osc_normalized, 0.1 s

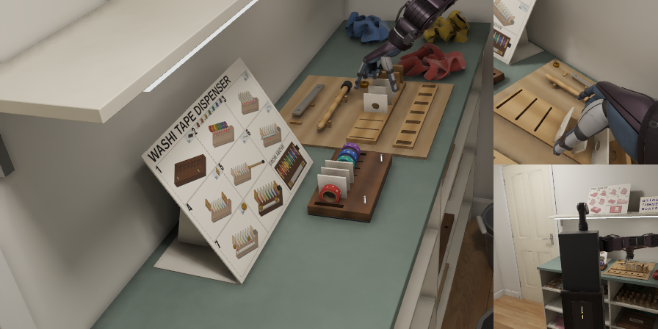R 477 -293 90, 8 24 -97, 95 -30 0, 58, tips 13 -9 104, 13 87 104, 6 37 62, -8 34 55, -18 33 50. Base. Camera 530 1129 785, 18 -83 -53, -98 -12 -14

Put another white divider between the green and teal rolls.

[-0.001, -0.001, -0.102, 0.000, 0.000, 0.000, -0.09, -0.001, 0.088, 0.008, 0.001, -0.104, 0.007, 0.000, 0.000, 0.000, 0.000, 0.000, 0.000, 0.000, 0.000, 0.000, 0.000, 0.000, 0.000]
